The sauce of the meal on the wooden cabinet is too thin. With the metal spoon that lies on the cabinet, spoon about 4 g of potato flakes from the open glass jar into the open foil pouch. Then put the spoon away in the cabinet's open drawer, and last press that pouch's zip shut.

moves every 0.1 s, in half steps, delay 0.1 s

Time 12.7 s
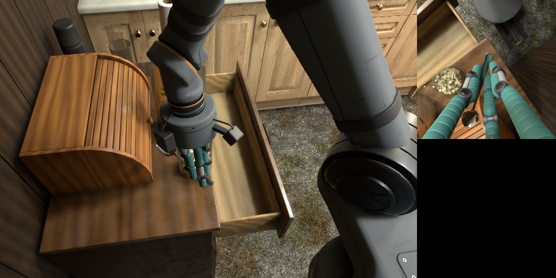C552 R495639335510599488520486403019e514517324

R492446521490536493500
R491450522489536494500
R491452522486536494500
R494454522486536494500
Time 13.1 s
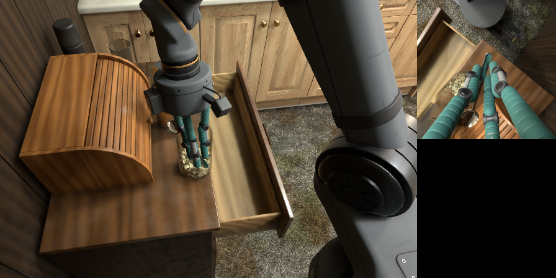C552 R494627340511597478492479403019e518516327

R494458522486536494500
R492460521485536495500
R491460522483536497500
R491462522482536498500
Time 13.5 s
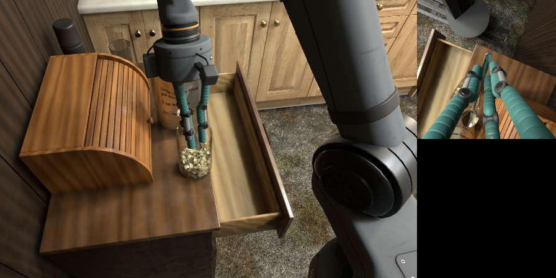C552 R492617345507593465466469411019e519518332

R491464522482534501500
R491466522482534501500
R491468522482534501500
R491470522481534504500
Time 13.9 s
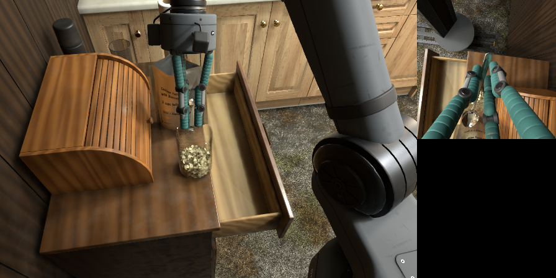C552 R490609349496587452444458428019e522521339

R491474522480532505500
R491474522480532505500
R488474522480532508500
R488476522481532509500
